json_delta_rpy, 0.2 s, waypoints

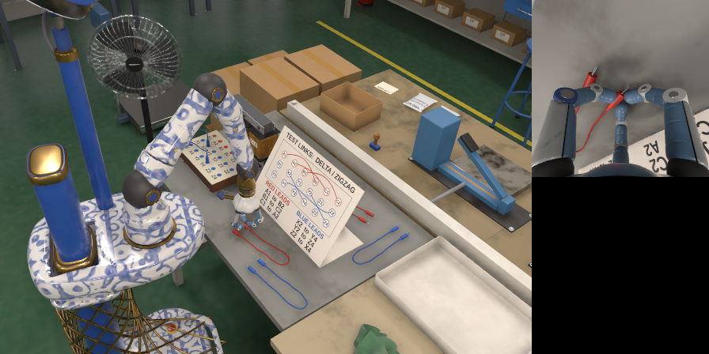R 385 93 5, -6 -5 -100, 86 50 -8, 12, tips 0 -15 132, 12 8 132, -10 7 132. Base. Camera 47 -1172 1359, 23 72 -65, 95 -30 1

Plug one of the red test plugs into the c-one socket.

{"arm": {"position": {"x": 0.1, "y": 0.1, "z": 14.8}, "grip": 0.00, "thumb": {"thumb_x": 0.0, "thumb_y": 4.0, "thumb_z": -2.6}, "index": {"index_x": -3.3, "index_y": -3.3, "index_z": -2.7}, "middle": {"middle_x": 2.7, "middle_y": -4.2, "middle_z": -3.0}}}
